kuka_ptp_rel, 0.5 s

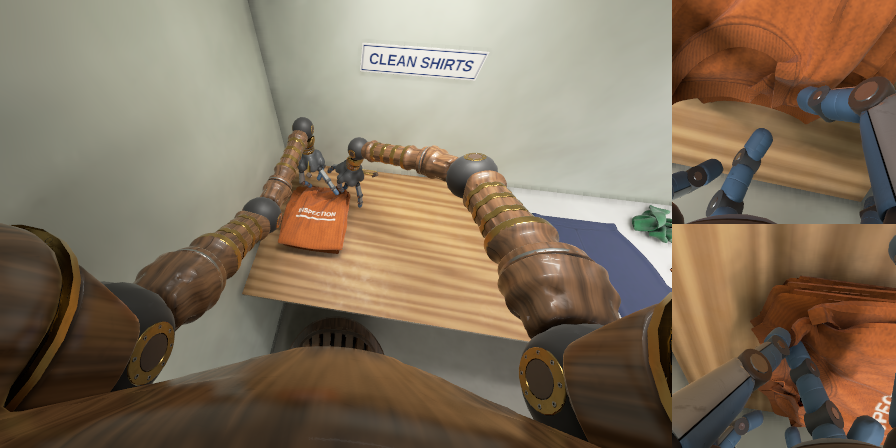R joints 12 70 -106 58 80 -55 -84, 805 25 906, 13 16 -98, -71 70 3, 0, tips 0 -5 181, 116 0 177, 0 12 184, -116 0 177. L joints 3 44 -14 51 14 -96 -28, 819 174 923, -6 -8 -99, -80 60 1, 40, tips 0 30 179, 146 0 158, 0 -30 179, -146 0 158. Torso joints 543. Base. Head 5 60. Camera 107 6 1770, 49 4 -87, 9 -100 0

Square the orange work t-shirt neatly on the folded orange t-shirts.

L: PTP_REL {A1 0.07, A2 0.23, A3 1.22, A4 0.04, A5 -0.36, A6 -0.76, A7 4.38}
L: GRIP(40.3)
